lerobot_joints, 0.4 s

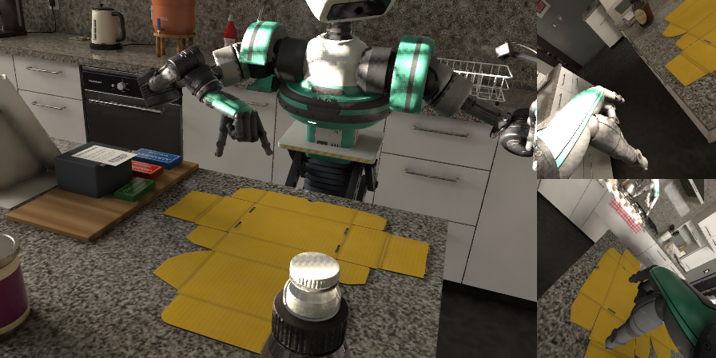R joints 64 54 -43 115 104 -70 -41, 446 -90 113, 14 21 -97, 0 98 21, 72, tips 15 -12 123, 16 105 124, 6 44 74, -10 40 66, -21 39 60. L joints -5 64 57 120 77 -101 7, 372 466 184, 0 0 -100, -100 0 0, 72, tips 15 12 123, 16 -105 124, 6 -44 74, -10 -40 66, -21 -39 60. Torso joints 228. Base. Camera 1342 289 474, -86 -31 -40, -36 93 5
{"right_j1.pos": 63.7, "right_j2.pos": 54.4, "right_j3.pos": -43.2, "right_j4.pos": 114.8, "right_j5.pos": 104.1, "right_j6.pos": -70.4, "right_j7.pos": -41.1, "right_grip.pos": 75, "right_thumb_x.pos": 15.1, "right_thumb_y.pos": -12.3, "right_thumb_z.pos": 123.0, "right_index_x.pos": 15.5, "right_index_y.pos": 105.5, "right_index_z.pos": 123.8, "right_middle_x.pos": 6.3, "right_middle_y.pos": 43.8, "right_middle_z.pos": 74.2, "right_ring_x.pos": -10.0, "right_ring_y.pos": 40.2, "right_ring_z.pos": 66.2, "right_little_x.pos": -21.2, "right_little_y.pos": 39.3, "right_little_z.pos": 59.7, "left_j1.pos": -4.7, "left_j2.pos": 63.8, "left_j3.pos": 56.7, "left_j4.pos": 119.8, "left_j5.pos": 77.4, "left_j6.pos": -101.3, "left_j7.pos": 7.4, "left_grip.pos": 75, "left_thumb_x.pos": 15.1, "left_thumb_y.pos": 12.3, "left_thumb_z.pos": 123.0, "left_index_x.pos": 15.6, "left_index_y.pos": -105.5, "left_index_z.pos": 123.8, "left_middle_x.pos": 6.0, "left_middle_y.pos": -43.5, "left_middle_z.pos": 74.4, "left_ring_x.pos": -10.1, "left_ring_y.pos": -39.9, "left_ring_z.pos": 66.3, "left_little_x.pos": -21.4, "left_little_y.pos": -39.2, "left_little_z.pos": 59.7, "t1.pos": 228.4, "forward.pos": 0.0, "left.pos": 0.0, "turn_left.pos": 0.0}

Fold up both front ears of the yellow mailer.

{"right_j1.pos": 62.8, "right_j2.pos": 55.3, "right_j3.pos": -41.2, "right_j4.pos": 113.8, "right_j5.pos": 108.3, "right_j6.pos": -77.1, "right_j7.pos": -39.2, "right_grip.pos": 74, "right_thumb_x.pos": 14.9, "right_thumb_y.pos": -12.0, "right_thumb_z.pos": 123.1, "right_index_x.pos": 15.7, "right_index_y.pos": 105.6, "right_index_z.pos": 124.2, "right_middle_x.pos": 6.3, "right_middle_y.pos": 43.8, "right_middle_z.pos": 74.1, "right_ring_x.pos": -10.7, "right_ring_y.pos": 40.1, "right_ring_z.pos": 66.2, "right_little_x.pos": -20.7, "right_little_y.pos": 38.9, "right_little_z.pos": 60.0, "left_j1.pos": -4.6, "left_j2.pos": 64.0, "left_j3.pos": 56.7, "left_j4.pos": 119.7, "left_j5.pos": 77.5, "left_j6.pos": -101.3, "left_j7.pos": 7.4, "left_grip.pos": 74, "left_thumb_x.pos": 15.0, "left_thumb_y.pos": 12.0, "left_thumb_z.pos": 123.1, "left_index_x.pos": 15.5, "left_index_y.pos": -105.6, "left_index_z.pos": 124.0, "left_middle_x.pos": 6.0, "left_middle_y.pos": -43.5, "left_middle_z.pos": 74.3, "left_ring_x.pos": -9.7, "left_ring_y.pos": -40.5, "left_ring_z.pos": 66.4, "left_little_x.pos": -20.5, "left_little_y.pos": -38.5, "left_little_z.pos": 60.4, "t1.pos": 227.3, "forward.pos": 0.0, "left.pos": 0.1, "turn_left.pos": 0.0}
